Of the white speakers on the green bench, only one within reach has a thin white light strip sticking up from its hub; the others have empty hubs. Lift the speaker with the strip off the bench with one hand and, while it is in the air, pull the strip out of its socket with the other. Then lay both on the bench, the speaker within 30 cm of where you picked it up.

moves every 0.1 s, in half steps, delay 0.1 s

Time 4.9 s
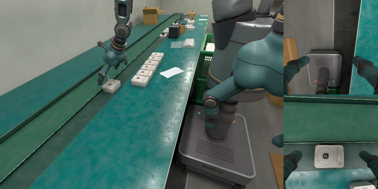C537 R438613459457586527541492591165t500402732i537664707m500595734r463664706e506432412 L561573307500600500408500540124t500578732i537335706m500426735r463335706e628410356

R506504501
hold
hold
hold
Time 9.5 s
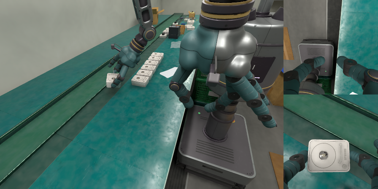C537 R450612445435575494482493598108t500425732i537628731m500562734r463626732e498438422 L539572334504599511407500537033t500532731i537336707m500471734r463336707e614416365

R534482462496466511500 L463498548507498500500
R534482459496466511500 L463498548507498500500
R536484455494466512500 L463500548507498500500
R539486453493466510500 L463500548509498498500
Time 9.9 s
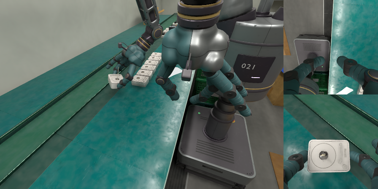C537 R457608436433571477461493592108t500426732i537624732m500562734r463624732e496442423 L531572343506599515406500535033t500532731i537336707m500470734r463336707e609419367

R540488450492466509500e484538502 L462498546509498498500
R541488449492466509500e485540496 L464500545509498498500
R543490445492466509500e486544495 L465502547510498500500
R544490442492466509500 L465502547510498500500
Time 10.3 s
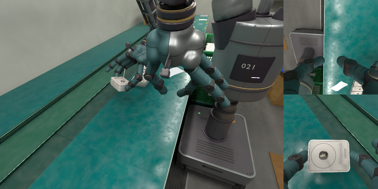C537 R467606423438564455437493577108t500425732i537624732m500562734r463624732e493450422 L521573354508597522406500534033t500532731i537336706m500470734r463336706e602427369

R546492438490466510500 L465504547512498499500
R547494437489466508500 L462504546513496498500
R549496433489466506500e494544482 L465508547513496498500
R551496429489466506500e496540475 L465512547515496496500
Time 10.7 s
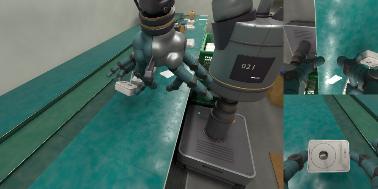C537 R476605410446558439422493562108t500425732i537624732m500562734r463624732e491456421 L513574363510595530405500531034t500532731i537336706m500470734r463336706e597434370

R555498423489464506500e499542473 L468516544516494495500
R556498422489466506500e501536472 L470520543519494496500
R553500425488468504500e503532470 L474528542516496498500
R548500431490474503500e504526472 L479534541510498500500
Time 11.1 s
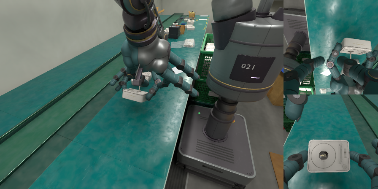C537 R488604393461551423409493541108t500425732i537624732m500562734r463624732e492463414 L506578373513590541404501528034t500532731i537336706m500470734r463336706e591447369

R541500444491482502500e505524474 L489538541504498502500
R533498457493490500500 L497536535
R525498471496496501500 L502532523
L505524516
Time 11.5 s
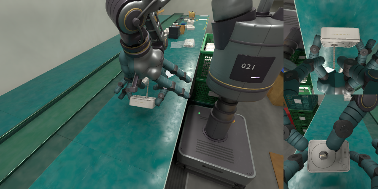C537 R497605381470546416405494531108t500425732i537624732m500562734r463624732e493468409 L503587381514589544404501528034t500532731i537336706m500470734r463336706e587456371

L506516511
hold
hold
hold
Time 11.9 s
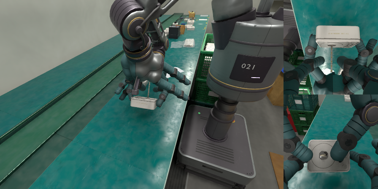C537 R497605381470546416405494531108t500425732i537624732m500562734r463624732e493468408 L503590382513589544404500528034t500532731i537336706m500470734r463336706e586457371

R503496500
hold
Lt500499500m500502500
L500502503t500496500m500504500
L497508502m500504500
Lt500496500m500504500
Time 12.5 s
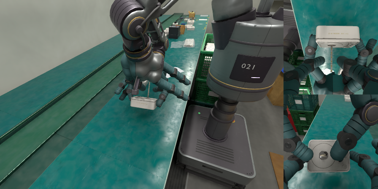C537 R497605381470546416405494531108t500425732i537624732m500562734r463624732e493468408 L503590382513589543404500528031t500531731i537336706m500472734r463336706e586457371

Lt500496500m500504500
L503494500t500496500m500504500
R504494502 Lt500496500m500504500
Lt500496500m500504500
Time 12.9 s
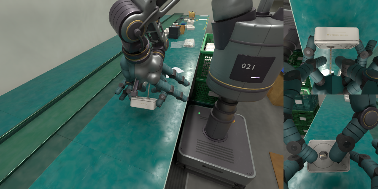C537 R497605380470546416405494531108t500425732i537624732m500562734r463624732e493468408 L502592382513589544404500528021t500526731i537336706m500477734r463336706e585458371

Lt500496500m500504500
Lt500496500m500505500
Lt500496500m500505500
Lt500496500m500505500
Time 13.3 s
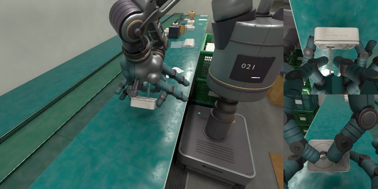C537 R497605381470546416405494531108t500425732i537624732m500562734r463624732e493468408 L502592382513589544404500528012t500522731i537336706m500482734r463336706e585458371

Lt500496500m500505500
Lt500496501m500501500
Lt500496501m500499500
Lt500496500
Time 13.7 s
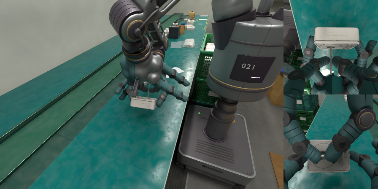C537 R497605381470546416405494531108t500425732i537624732m500562734r463624732e493468408 L502592382513589543404500528003t500517732i537336706m500486735r463336706e585458371

Lt500497498i500502502m500509497r500502502
Lt500494496i500510508m500517493r500510508
L504494502t500490494i500510508m500523490r500510508
L504490505t500489495i500510508m500520491r500510508
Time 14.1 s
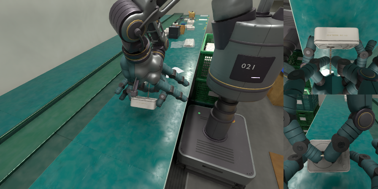C537 R497605381470546416405494531108t500425732i537624732m500562734r463624732e493468408 L502592382513589543404500528001t500516731i537339709m500487734r463339709e585458371

L504484509i500510507r500510507
L505478514i500510507r500510507
L508474517i500511507r500511507
L508472517i500511507r500511507
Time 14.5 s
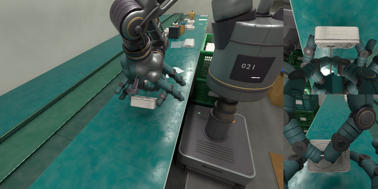C537 R497605381470546416405494531108t500426732i537624732m500562734r463624732e493468408 L502590383512589543404500527000t500515731i537353719m500488734r463353719e586456372

L507478512t500495498i500511506m500508497r500511506
L506482511t500499500i500511506m500503500r500511506
L505490506i500510505m500504499r500510505
Lt500497499
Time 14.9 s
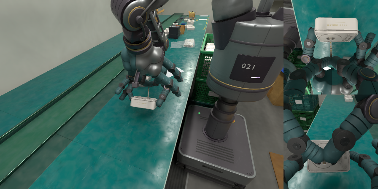C537 R497605381470546416405494531108t500426732i537624732m500562734r463624732e493468408 L503586386512589543404500527000t500513730i537366727m500492733r463366727e587452373

Li500505502m500505498r500505502
Li500504502r500504502
hold
Lt500500499i500493497m500500499r500493497
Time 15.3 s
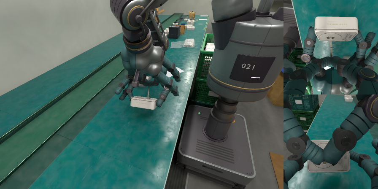C537 R497605381470546416405494531108t500426732i537624732m500562734r463624732e493468408 L503586386513589543404500527000t500514731i537374731m500492733r463374731e587452373

Lt500508501i500478488m500490501r500478488
Lt500514501i500471483m500483501r500471483
Lt500513501i500474483m500485501r500474483
Li500482486r500482486
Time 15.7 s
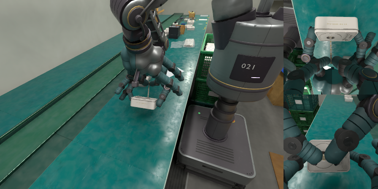C537 R497605381470546416405494531108t500426732i537624732m500562734r463624732e493468408 L503586386513589544404500528008t500520731i537354721m500484734r463354721e587452373

Lm500496501
Li500495495r500495495
hold
L503502498
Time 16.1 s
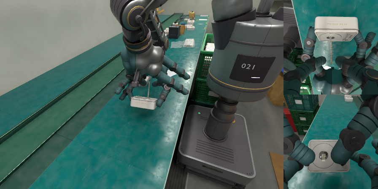C537 R497605381470546416405494531108t500426732i537624732m500562734r463624732e493468408 L503586386513589544404500528025t500528732i537337708m500474735r463337708e587452373

L502508493
L499518488
L498522484
L497526482
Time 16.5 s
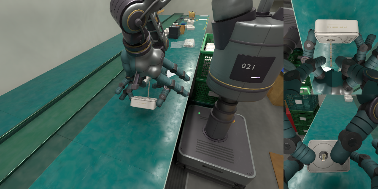C537 R497605381470546416405494531108t500426732i537624732m500562734r463624732e493468408 L503588385513589543404500528025t500528732i537336706m500474735r463336706e586455373

L498524484
L499520488
L501510492
L503502498
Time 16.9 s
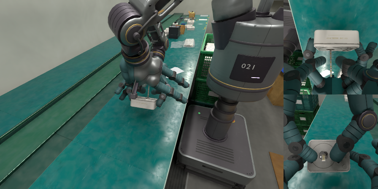C537 R497605381470546416405494531108t500426732i537624732m500562734r463624732e493468408 L502594381513589544404501528025t500528732i537336706m500474735r463336706e585461371

L503498500
hold
hold
L502498503t500499500m500503500
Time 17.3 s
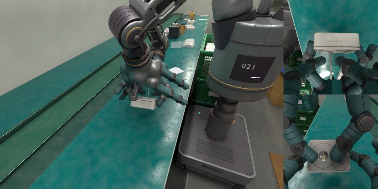C537 R497605381470546416405494531108t500426732i537624732m500562734r463624732e493468408 L502595381513589544404500528025t500528732i537336706m500474735r463336706e585462371

L504500505t500496500m500505500
Lm500505500
L502496503t500496501m500505500
Lt500496501m500505500
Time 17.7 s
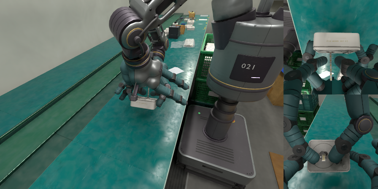C537 R497605381470546416405494531108t500426732i537624732m500562734r463624732e493468408 L502595381513589544404500528017t500525732i537336706m500479735r463336706e585462371

Lt500495500m500505500
Lt500494500m500506500
Lt500494500m500506500
Lt500495500m500506500
